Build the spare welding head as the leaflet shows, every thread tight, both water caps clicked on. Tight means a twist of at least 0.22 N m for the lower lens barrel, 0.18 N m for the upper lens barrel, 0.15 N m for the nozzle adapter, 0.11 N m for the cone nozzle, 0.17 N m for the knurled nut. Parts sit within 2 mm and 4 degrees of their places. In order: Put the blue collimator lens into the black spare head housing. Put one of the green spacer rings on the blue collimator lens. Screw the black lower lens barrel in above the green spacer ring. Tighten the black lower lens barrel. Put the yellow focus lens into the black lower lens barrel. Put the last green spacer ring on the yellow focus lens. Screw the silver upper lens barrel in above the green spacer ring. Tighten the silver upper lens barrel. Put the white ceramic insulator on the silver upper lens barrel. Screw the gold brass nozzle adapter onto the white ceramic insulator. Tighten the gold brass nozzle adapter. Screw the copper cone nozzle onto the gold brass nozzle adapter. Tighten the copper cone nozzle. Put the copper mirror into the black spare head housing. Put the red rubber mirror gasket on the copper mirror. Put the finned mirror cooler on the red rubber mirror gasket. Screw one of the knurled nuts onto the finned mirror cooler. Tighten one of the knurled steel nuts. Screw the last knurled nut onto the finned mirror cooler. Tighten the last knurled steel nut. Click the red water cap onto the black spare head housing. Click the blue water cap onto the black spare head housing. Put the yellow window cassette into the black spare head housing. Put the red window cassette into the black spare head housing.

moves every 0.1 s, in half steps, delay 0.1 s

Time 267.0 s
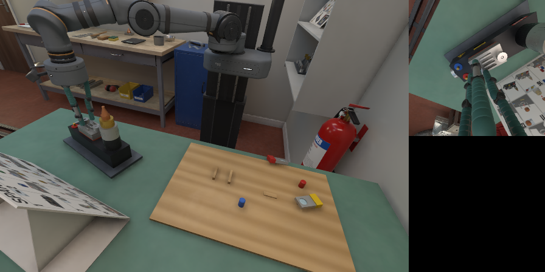C537 R401593395500600501595500470031e454514419

R500498498498396500500
R500500500500396500500e498484502
R500500500500396500500
R500500500500396500500
R500498500500398500500
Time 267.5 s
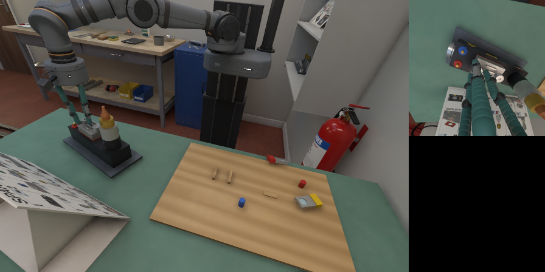C537 R401593395500600500579500562031e453509420

R500500500500396500500e500486502
R500500500500396500500
R500500500500396500500
R500500500500396500500
R500500500500398500500
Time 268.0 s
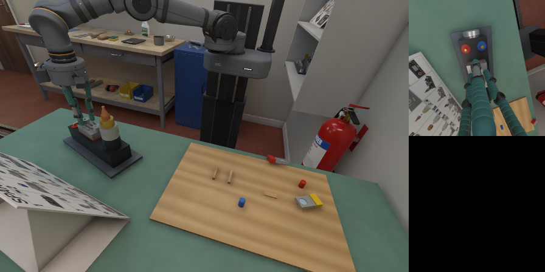C537 R401593395500600500492500600031e452505420

R500498500500396500500
R500500500500398500500e496494501
R500500500500396500500
R502500500500396498500
R500500500500396498500
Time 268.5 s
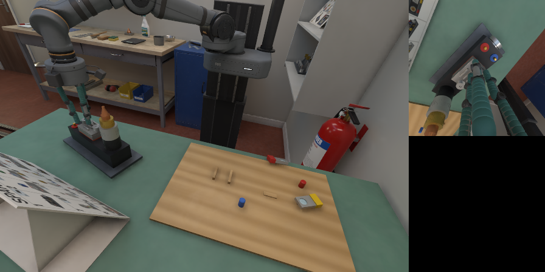C537 R401593395500600500413500550031e451501420

R498500502500396500500
R500500502500396500500
R502500498500398500500
R500500498500396500500
R498498500500396500500
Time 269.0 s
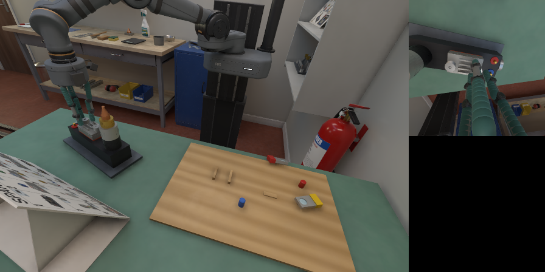C537 R401593395500600500410500456031e449497421

R500500502500396500500
R500500500500404500500
R500500500500440500500
R500500500500478500500
hold
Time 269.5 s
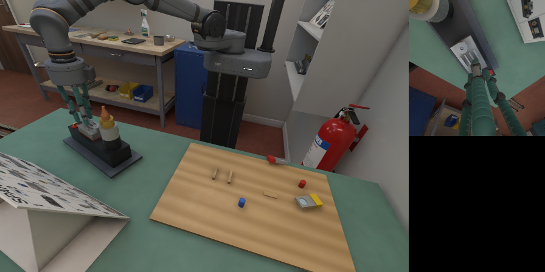C537 R401593395500600500465500406031e447495423

hold
R500500500500502500484
R500500500500508500500
R500500500500542500500
R500500500500582500500
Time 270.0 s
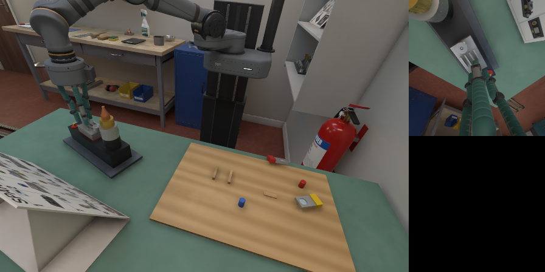C537 R401593395500600500460500408024e447495423

R500500500500602500500e509512494
R500500498500604500500
R500498498500604500500
R498498498498604500500
R498498498498604500500
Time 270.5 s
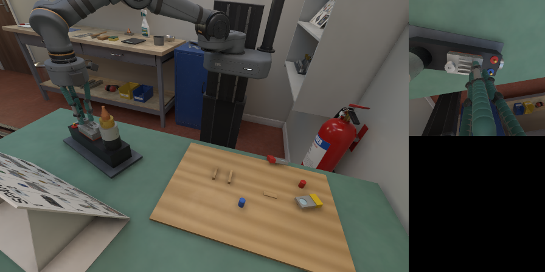C537 R401593395500600501402500478022e449498421

R498498498500604500500
R498498498500604500504
R498498498500604502500e511516494
R498498498500604502500
R498498498500604502500
